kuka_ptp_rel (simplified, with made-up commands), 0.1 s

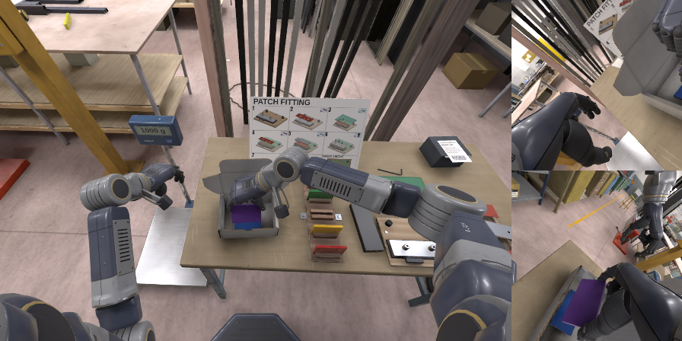R joints 27 60 -94 84 80 -51 -42, 443 30 945, 8 0 -100, -3 100 0, 60, tips 15 -5 125, 16 95 126, 6 45 63, -10 42 56, -22 42 51. L joints 41 9 -25 106 25 -75 -32, 487 250 977, 14 0 -99, -94 31 -13, 59, tips 15 -10 124, 24 -84 126, 6 -84 125, -10 -40 66, -21 -39 60. Torso joints 706. Base. Head 0 52. Camera 109 0 1560, 61 0 -79, 0 -100 0

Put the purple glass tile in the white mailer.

R: PTP_REL {A1 -0.24, A2 -1.50, A3 -0.22, A4 -2.20, A5 0.03, A6 0.85, A7 -2.30}
R: GRIP(44.3)
L: PTP_REL {A1 -0.05, A2 0.02, A3 -0.03, A4 0.02, A5 -0.06, A6 0.00, A7 0.08}
